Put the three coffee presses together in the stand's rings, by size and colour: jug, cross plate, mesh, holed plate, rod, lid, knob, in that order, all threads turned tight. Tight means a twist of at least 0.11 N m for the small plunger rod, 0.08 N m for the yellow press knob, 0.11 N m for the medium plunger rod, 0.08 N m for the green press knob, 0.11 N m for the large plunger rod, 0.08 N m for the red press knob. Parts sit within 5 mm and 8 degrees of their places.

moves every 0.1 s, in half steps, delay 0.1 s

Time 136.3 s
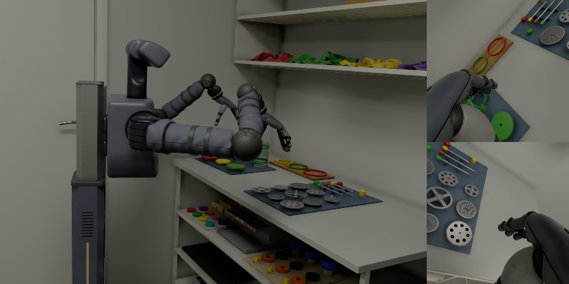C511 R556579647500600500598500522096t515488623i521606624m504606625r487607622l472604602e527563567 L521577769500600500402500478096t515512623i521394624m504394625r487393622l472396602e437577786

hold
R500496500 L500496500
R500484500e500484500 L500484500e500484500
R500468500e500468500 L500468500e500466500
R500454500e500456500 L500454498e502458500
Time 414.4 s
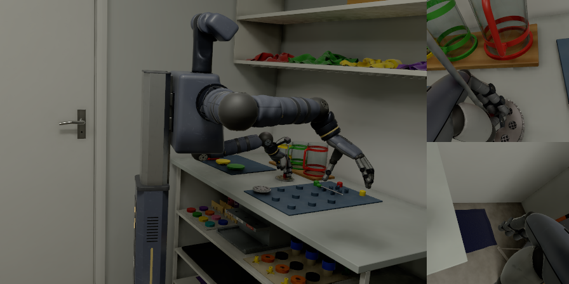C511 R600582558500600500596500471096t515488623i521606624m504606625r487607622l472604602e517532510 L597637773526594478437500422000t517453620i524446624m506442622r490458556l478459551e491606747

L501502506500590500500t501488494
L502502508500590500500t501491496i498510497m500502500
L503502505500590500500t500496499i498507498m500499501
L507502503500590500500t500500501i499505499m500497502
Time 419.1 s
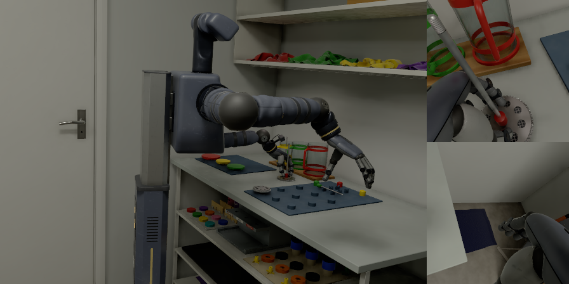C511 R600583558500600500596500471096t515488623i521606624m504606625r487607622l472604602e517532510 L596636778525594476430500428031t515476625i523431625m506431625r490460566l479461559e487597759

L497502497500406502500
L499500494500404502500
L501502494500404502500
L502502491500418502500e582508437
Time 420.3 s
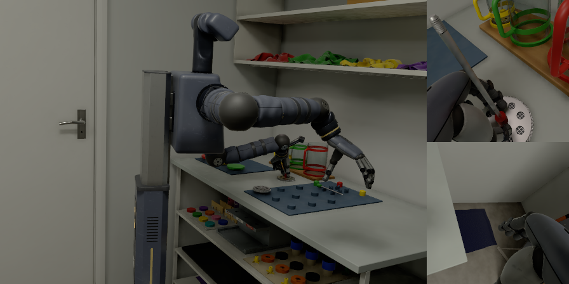C511 R600583558500600500596500471096t515488623i521606624m504606625r487607622l472604602e517532510 L596636777533594508523500403016t515469625i524437625m506438626r490460566l479461559e508609734

Lt500496500i500504500m500503500r499500500l501500500
Lt501491497i500504499m500505498r500500499l500500499
Lt501483495i499508498m499510497r500500497l500499498
Lt502478491i498510496m499512495l501500497
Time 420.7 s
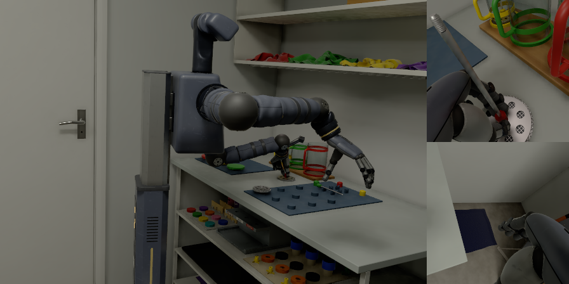C511 R600583558500600500596500471096t515488623i521606624m504606625r487607622l472604602e517532510 L596636777533594508523500403010t515465624i524441625m506440625r490460565l479461559e508609734

L500502500r500500497l501499497
L500506498t502483494i499507498m500510496r500500497
L498508499500512500500t501484494l500500498
L499508502500546500500t502483493i498508497m500511495r500500497l500500498
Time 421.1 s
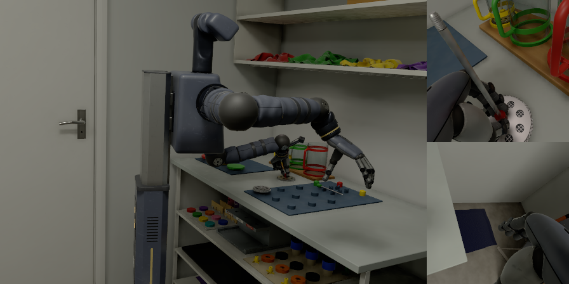C511 R600583558500600500596500471096t515488623i521606624m504606625r487607622l472604602e517532510 L596636777533594508522501402008t516464624i524442625m506440625r490460561l479460555e508609734

L499508504498578500500t501481493l500500498
L499508506498592500500t501480492i498509497m500512495r500499497l500499498e420476577
L501508506500594500500t500479492l500499498e430460587
L503508503500594500500
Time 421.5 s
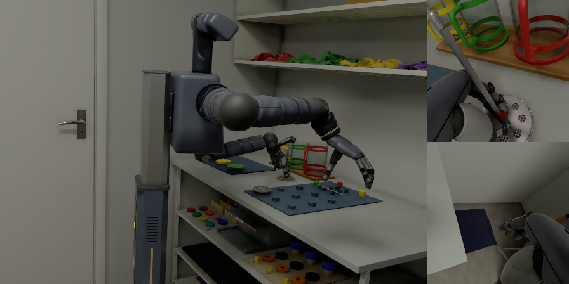C511 R600582558500600500596500471096t515488623i521606624m504606625r487607622l472604602e517532510 L596636778532594489466501406008t517464624i523442625m506441625r490459558l479460553e495607745

L505508503499594502500t500480492m499511495r499499498l500499499
L503508503499588502500
L503508503498582500500t500482493i499507497m499510496l500499499
L503508503498582500500r500498499
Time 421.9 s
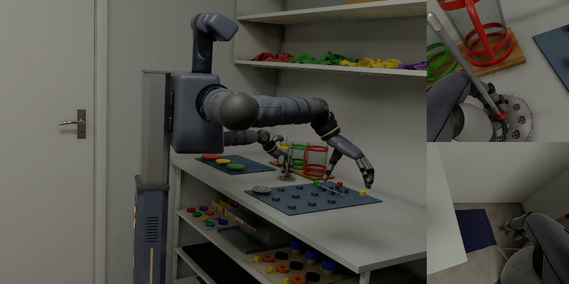C511 R600582558500600500596500471096t515488623i521606624m504606625r487607622l472604602e517532510 L596636778517594472415500447007t516464624i524443625m506441625r490458556l478459552e488595762

L505508503500582500500t499483493
L505508503500584500500t499482493
L506508501498588500500t499481493
L506506499498570500500t499480492i498507497m500511495
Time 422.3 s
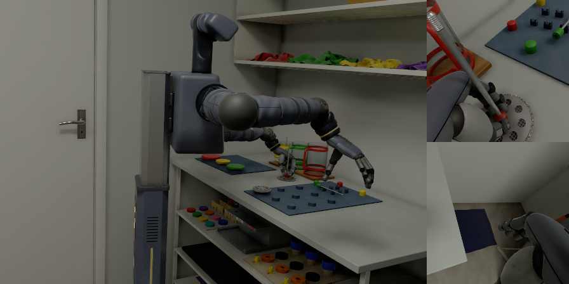C511 R600582558500600500596500471096t515488623i521606624m504606625r487607622l472604602e517532510 L596636778498594467400500506007t517464624i524443624m506441625r490457556l478458551e499587766

L503506497500534500500t499479492
L500506498
Lm499511495
Lt499480492
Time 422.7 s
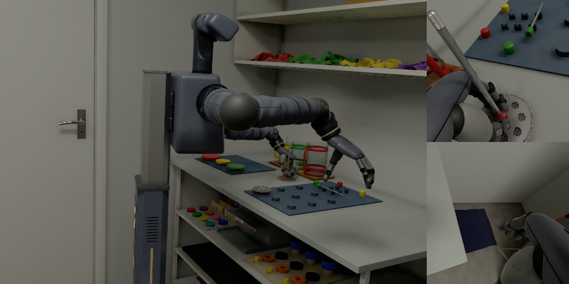C511 R600583558500600500596500471096t515488623i521606624m504606625r487607622l472604602e517532510 L597636778490594468404500529008t516464624i524442624m507440625r490457556l478458551e511583765

Lt500491497i499504499m499506498
L498502500t500501500i501500500m501500500
Lt500502500i500498500m501499500
L498500499t500503500i500497500m501497500
L498500500500476500500t500504500i500496500m500496500
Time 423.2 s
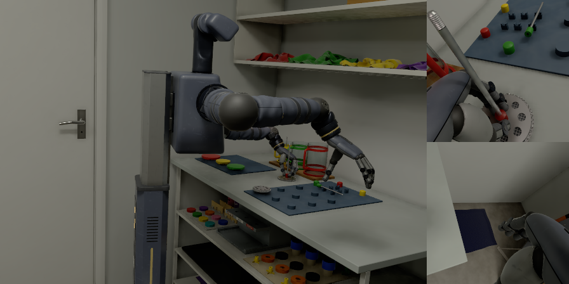C511 R600583558500600500596500471096t515488623i521606624m504606625r487607622l472604602e517532510 L596636778490594468404500529011t516466624i524440625m507439625r490457556l478458551e511583765

L497500503500438500500t500509500i500492500m500492500r500502502l500501502
L494500499500416500500m499493500r500501504l500501503
L495500497500412498500t499506501m499493501r500502507l501502506e417542487
L499498496500412498500i499498501l500501504e444556462
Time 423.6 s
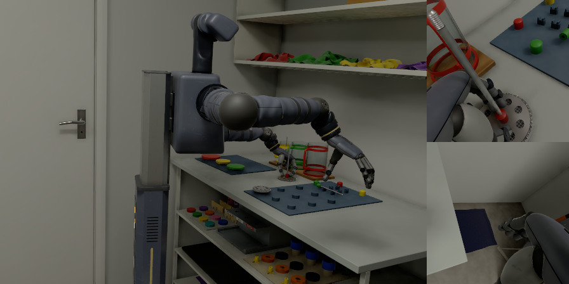C511 R600582558500600500596500471096t515488623i521606624m504606625r487607622l472604602e517532510 L596636778505594467401499483027t516474624i524433625m507431625r490458558l478459553e497587767

L500500498500414500500m500499501r500501503l500500503
L500500498500414500500i500499500r500500502l500500502e487552447
L499500496500410500500m500501500r500500502
L497500497500406500500r500500502
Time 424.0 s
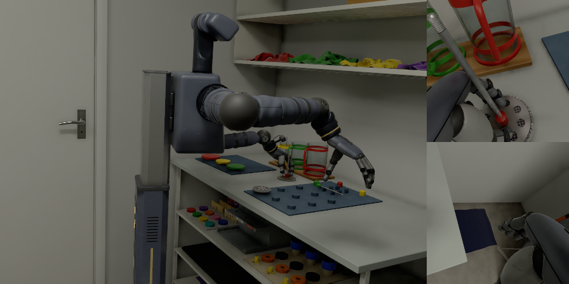C511 R600583558500600500596500471096t515488623i521606624m504606625r487607622l472604602e517532510 L596636778525594477432500427030t515476625i524431625m506429626r490459563l478460557e488599757

L497500497500406500500r500500502l501500501
L501500494500406500500m500501500
L502502491500406500500r500501501
L502502491500420502500l500501501e579506442
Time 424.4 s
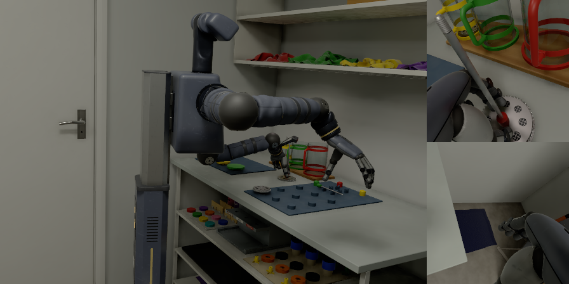C511 R600583558500600500596500471096t515488623i521606624m504606625r487607622l472604602e517532510 L596636778535594498495500400030t515476625i524431625m506430626r490459565l479460559e498609740

L503500493500456502500e547496474
hold
hold
hold
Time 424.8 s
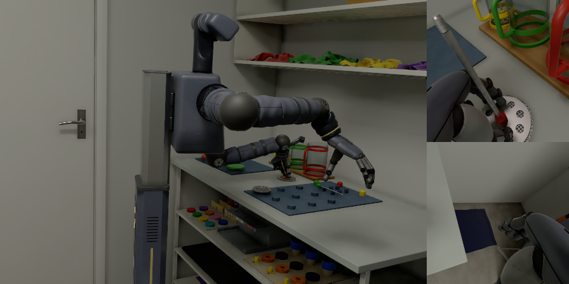C511 R600583558500600500596500471096t515488623i521606624m504606625r487607622l472604602e517532510 L596636777534594509523501403030t515476625i524431625m506431626r490460566l478461560e508610732

hold
hold
L500502500
hold
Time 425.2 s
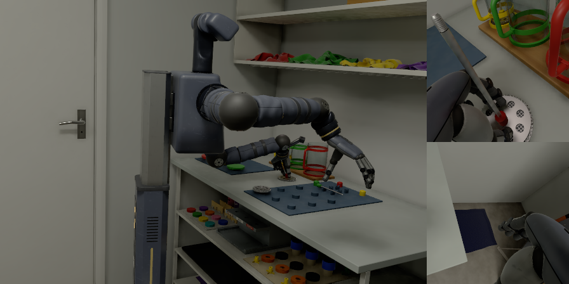C511 R600583558500600500596500471096t515488623i521606624m504606625r487607622l472604602e517532510 L597636777534594508523501403030t515476625i524431625m506431626r490460566l478461560e508610732

L500502500
hold
hold
Lt500496500i500501501m500503500
Lt500494500i500510501m500511500
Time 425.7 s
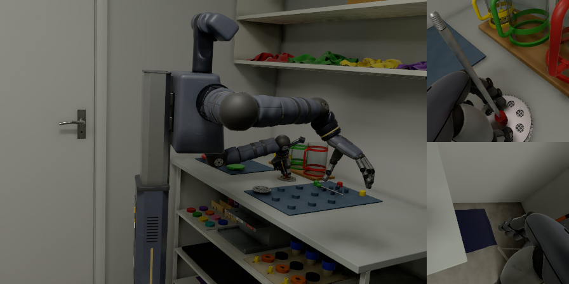C511 R600583558500600500596500471096t515488623i521606624m504606625r487607622l472604602e517532510 L597636777534594508523501403030t515476625i524431625m506431626r490460566l478461560e509610732

Lt500494500i500511500
Lt500494500i499507500m500506500
Lt500495499i499504499
Lt500498499m500502499
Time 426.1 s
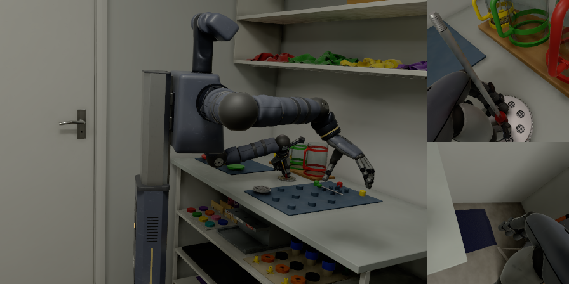C511 R600583558500600500596500471096t515488623i521606624m504606625r487607622l472604602e517532510 L597636777534594508523501403013t515468625i524440626m506440626r490460566l478461560e509610732

Lt501491497i499506498m500506497r500500499l501500499
Lt501484494i499508497m499510495r500500497l501500497
Lt502477491i498511496m499512494
L498502500m499512495r500500497
L498504500500502500500t502478491r500500497l501499497
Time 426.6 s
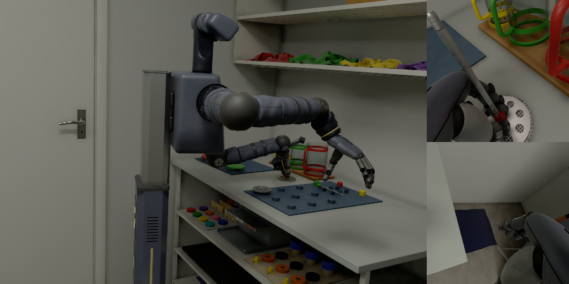C511 R600583558500600500596500471096t515488623i521606624m504606625r487607622l472604602e517532510 L597636777534594508523501403008t516465623i523444624m506441625r490460563l479461557e509610732

L499504502498532500500t502477491i498510496m499512495
L499504504499568502500r500500497
L499504506500588500500t501478491r500500497l500500498
L499506506500594500500t500479492i499509497m500510496l500500498e425472582
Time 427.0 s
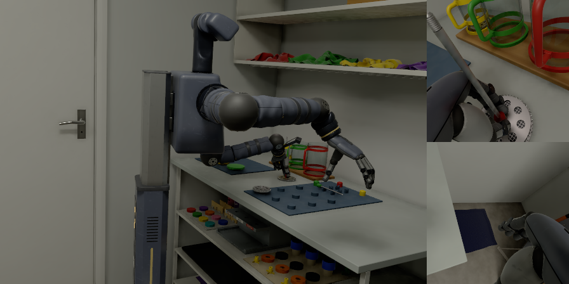C511 R600583558500600500596500471096t515488623i521606624m504606625r487607622l472604602e517532510 L597637777533594497490501401007t516466624i523444624m506442624r490460560l479460554e502610737

L499506506498594500500t500480492i499508497r500499498l500500498
L501506506498594500500t500481493i499507497m500509496l500499498
L503506503498592500500t499482494m500508497r500499499
L503506503498588500500t499483494i499506498r499499499
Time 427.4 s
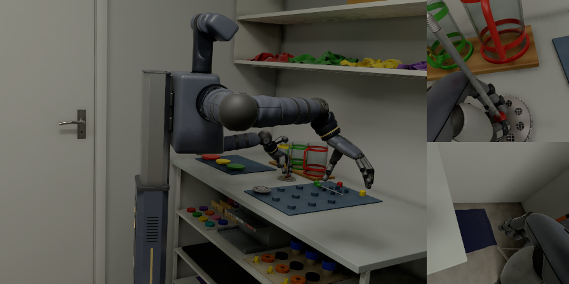C511 R600583558500600500596500471096t515488623i521606624m504606625r487607622l472604602e517532510 L597637777523594476428500430008t517466624i523445624m506442624r490460558l479460552e489601754

L503506505498584500500l500499499
L503506505498584500500i499506498r499499499
L505506505500586500500t498484494m499507497r500499499
L507506504500588500500r500498499
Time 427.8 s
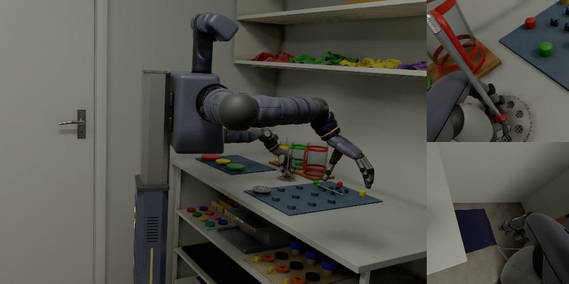C511 R600583558500600500596500471096t515488623i521606624m504606625r487607622l472604602e517532510 L597637778504594467401499486008t517466624i524445625m506442624r490459557l478458551e495590765

L506506501498576499500t498485495i499505498m500507498
L503504497498542499500t498483494i499506498m500507498
Lt498481493
Lt498482493
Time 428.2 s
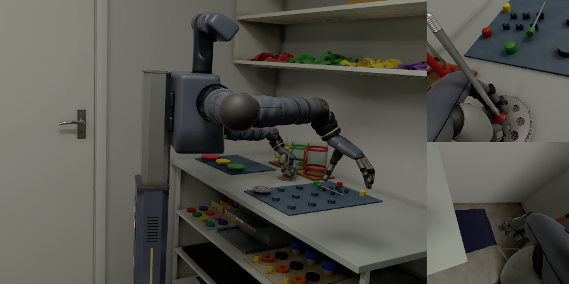C511 R600583558500600500596500471096t515488623i521606624m504606625r487607622l472604602e517532510 L597637778490594468404500528008t516467624i524445624m506443624r490457556l478458550e512584764

Lt498483494i498505498
Lt499490497i499503499m500505498
L500504498t500498500i500501500m500501500
Lt500501500i501499500m500499500
L500502500t500502500i500497500m500497500
L500502500500486500500t500503500i500496500m500496500
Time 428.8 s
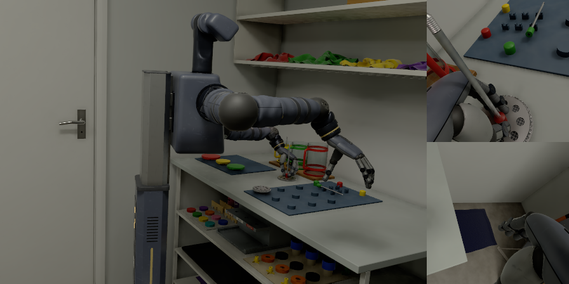C511 R600583558500600500596500471096t515488623i521606624m504606625r487607622l472604602e517532510 L597637778491594468404500529010t516468624i524445625m506442625r490457556l478458550e512584764

L496502501500450502500t500506500i501491500m500492501r500501501l500501501
L492500502500420502500t500509500i500489500m500488501r500501502l501503503
L492500500500410498500t500506500m500487502r500502506l500501504e405542492
L496500499500408498500t500502500m500489501r500501504l500501503e432558465
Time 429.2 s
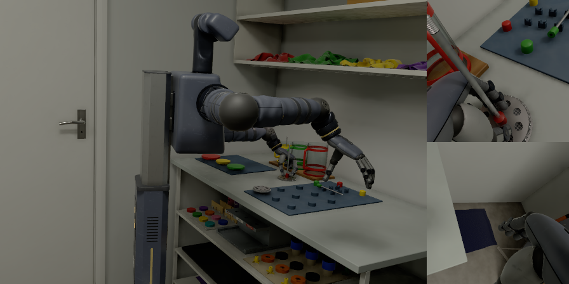C511 R600583558500600500596500471096t515488623i521606624m504606625r487607622l472604602e517532510 L597637778500594467400499496023t515474624i524436625m506436624r490458557l478460552e500588765

L498500500500408498500i500498501l500500506e456558453
L498502500500410498500m500496501r500502503
L498502499500408500500r500502503
L495500497500406500500m500500501r500501503
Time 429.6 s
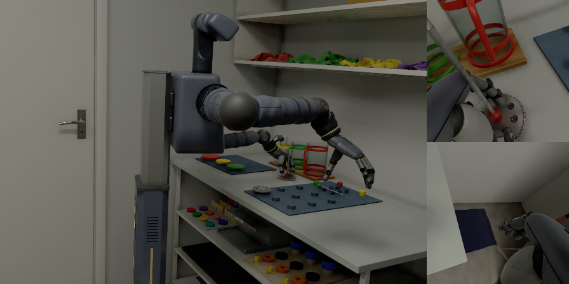C511 R600582558500600500596500471096t515488623i521606624m504606625r487607622l472604602e517532510 L597636778522594474424500435033t515476624i524431626m506426625r490459562l478461558e489599756

L497500497500406500500m500501501r500500502l501500501
L499502496500406500500m500502501
L501502496500406502500m500503500r500499501
L501502494500416502500m500503500r500499501
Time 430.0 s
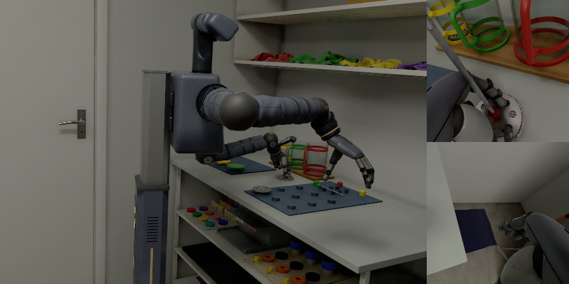C511 R600582558500600500596500471096t515488623i521606624m504606625r487607622l472604602e517532510 L596636778534594494484500401032t515476624i524431626m507427626r490461565l479461559e498610739

L501500494502452501500m500503500
Lm500503500
L500500500500498500500
L500500500m499503499
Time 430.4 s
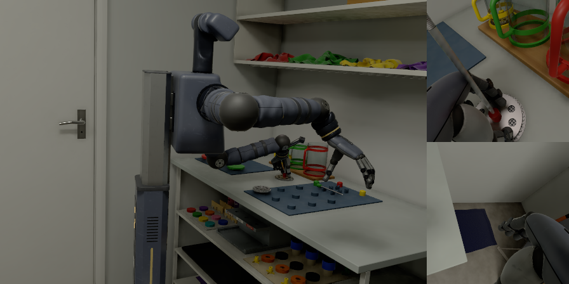C511 R600583558500600500596500471096t515488623i521606624m504606625r487607622l472604602e517532510 L596636778533594509522501403031t515476624i524431626m507429626r490460566l479461560e509611730

Lt500495500i500507500
Lt500489500i500511499m500501499
Li500507500
Lt499496500i500506500
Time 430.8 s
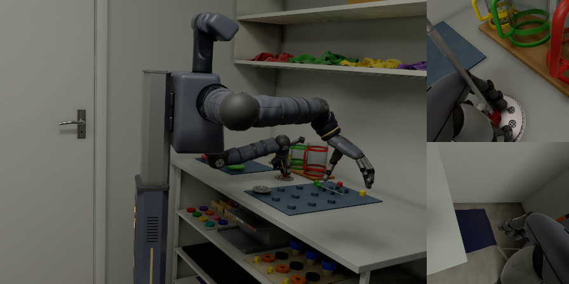C511 R600583558500600500596500471096t515488623i521606624m504606625r487607622l472604602e517532510 L596636778533594508522501403023t516472624i524437626m506431625r490460566l479461560e509611730

Lt499497500
Lt500496499i499503499m500503500
Lt501486495i498507497m499508498r500500498l500500498
Lt500499500i499500500m500501500r500500501l500501500
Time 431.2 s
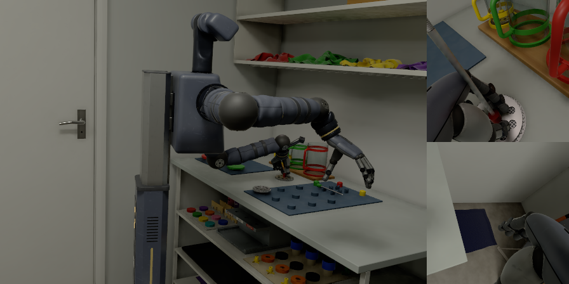C511 R600583558500600500596500471096t515488623i521606624m504606625r487607622l472604602e517532510 L596636778533594508522501403013t515465624i524442626m507431625r490460566l479461560e509611730

Lt501494498i500503499m500503499r500500499l500500499
Lt501488495i499507498m500506497r500499498l500499498
Lt502482492i499509496m499509496r500500497l501500497
Lt500493498i499504499m500504499r500500497l501499497
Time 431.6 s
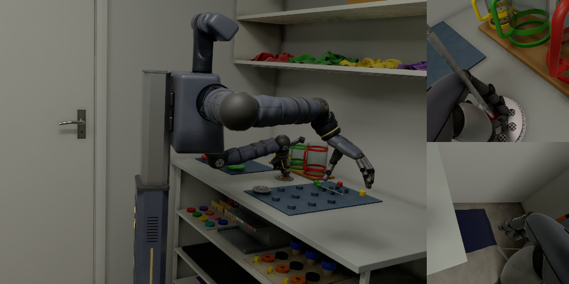C511 R600583558500600500596500471096t515488623i521606624m504606625r487607622l472604602e517532510 L596636778533594508522501403002t516458622i523447624m506435624r490460564l479461558e509611730

L500502500t501493498r500500497
L498504500i499504499r500500497l500500498
L499508502498510500500t500496498i500503499r500500497l500500498
L499506504499546502500t500497499m500502499l500500498
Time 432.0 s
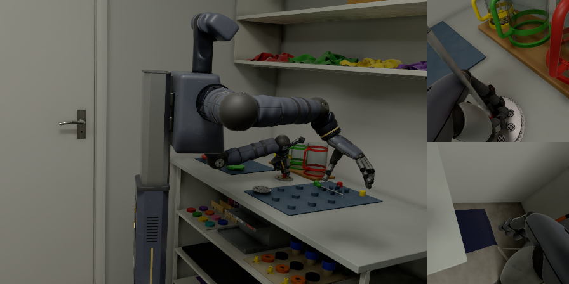C511 R600583558500600500596500471096t515488623i521606624m504606625r487607622l472604602e517532510 L596636778534594509522501403000t516456622i523447624m506436624r490460561l479460555e509611730

L499504506500578502500t500496498m500502499r500499497l500499498e427494563
L499504506500592500500t500494498i499504499m500502500l500499498
L501504506498594500500t500492497i499505498m499503500
L503504505499594502500t500490496i498506498r499499499l500499499
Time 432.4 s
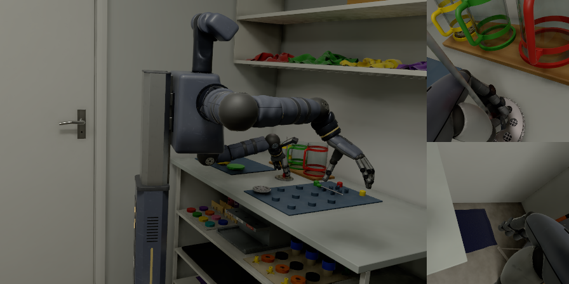C511 R600583558500600500596500471096t515488623i521606624m504606625r487607622l472604602e517532510 L596637778533594492474501403000t517456622i523447624m507438623r490459558l479459552e496609741

L503504503499594502500t500490496m500502500l500499499
L503504503498590500500m500502499
L503504503498586500500t500492497m500501500r500499499
L505504503500584500500t500494498i499506498
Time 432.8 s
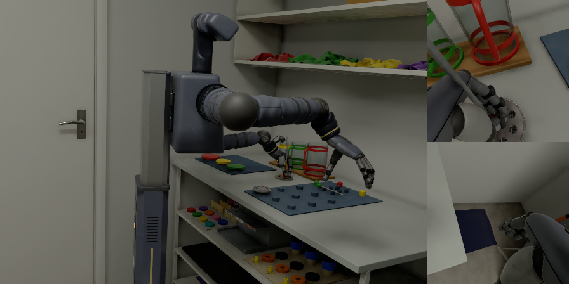C511 R600583558500600500596500471096t515488623i521606624m504606625r487607622l472604602e517532510 L597637778520594473419500442000t517455621i523447625m506441622r490458557l478458551e489598758

L505504505500584500500t500496498i499505498m500499501r500499499
L505504503500586502500t500497499
L506504501500586502500t499498500i500504499m500497502
L506502499500564500500t499500500i500500499
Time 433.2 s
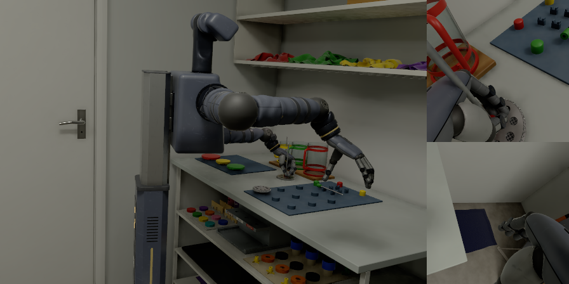C511 R600582558500600500596500471096t515488623i521606624m504606625r487607622l472604602e517532510 L597637779499594466400499501000t517455622i523447625m506442622r490457556l478458551e502589764

L501500498500530498500
Lt498510503i500496501m501501504r500502510l501503509
L498502500t497511503i500496501
Lt497512503m501501504
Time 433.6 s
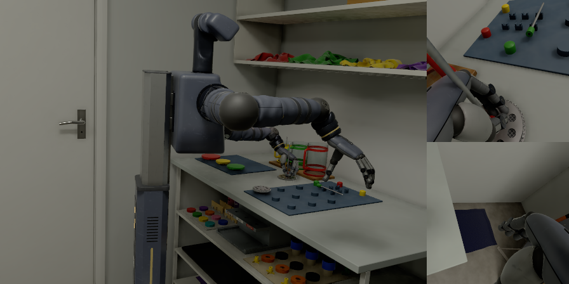C511 R600583558500600500596500471096t515488623i521606624m504606625r487607622l472604602e517532510 L597637779490594467404501529000t517457623i523445625m506442623r490458558l478459552e514584763

Lt498507501i500499500r500500502l500500502
L500502500500500500500t500500499r500500501
L500502500t501496499m500498502
Lm500497502
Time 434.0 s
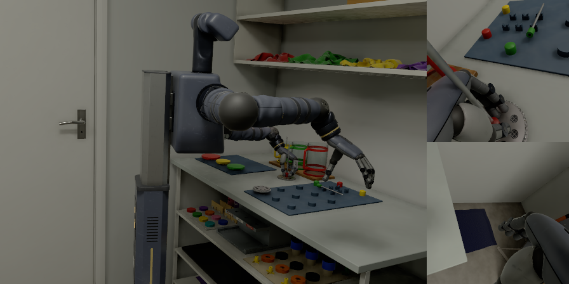C511 R600583558500600500596500471096t515488623i521606624m504606625r487607622l472604602e517532510 L597636779491594467405501530010t514469625i523442625m507445625r490459565l479461560e514583763

hold
Lm500496501
L500502500t500500499i500498500m500494501
L500494500t500510500i500490500m500484501
L500482500t500513499i500489500m500481500
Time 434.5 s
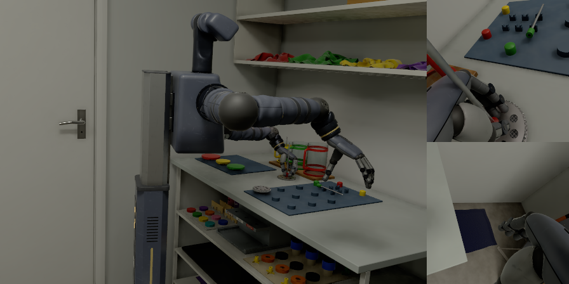C511 R600583558500600500596500471096t515488623i521606624m504606625r487607622l472604602e517532510 L597636779491594467405501530007t515465624i523442625m506443626r490459566l479461560e514583763

L500482500t500511500m500488499
Lt500504500m500498499
Lm500504500
Lm500504500
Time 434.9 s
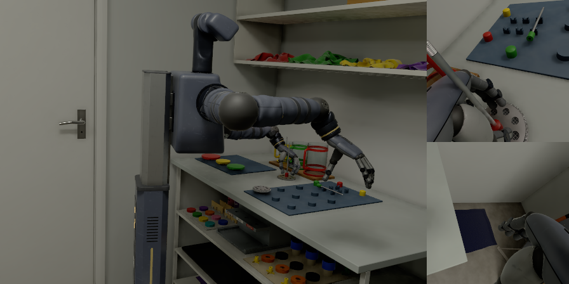C511 R600582558500600500596500471096t515488623i521606624m504606625r487607622l472604602e517532510 L597634779491594467404501529033t515477624i523431625m506427626r490459566l479461560e513583764

Lt500499500
hold
hold
L500498500
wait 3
